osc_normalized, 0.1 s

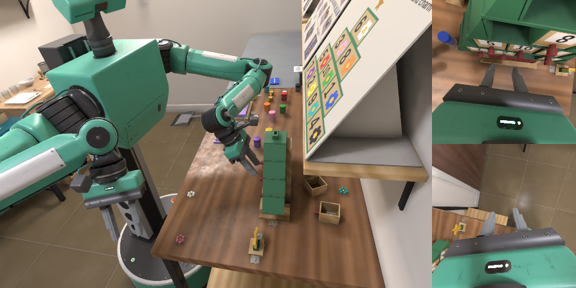R 408 -427 247, 24 -35 -91, -84 -55 -1, 40. L 544 -17 102, 50 7 -86, 14 -99 0, 38. Base. Camera 781 -629 697, -41 69 -59, 90 41 -14

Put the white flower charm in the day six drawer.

[0.000, 0.000, 0.000, 0.000, 0.000, 0.000, 0.28, -0.095, -0.040, -0.015, 0.011, 0.015, -0.159, 0.29, 0.000, 0.000, 0.000]
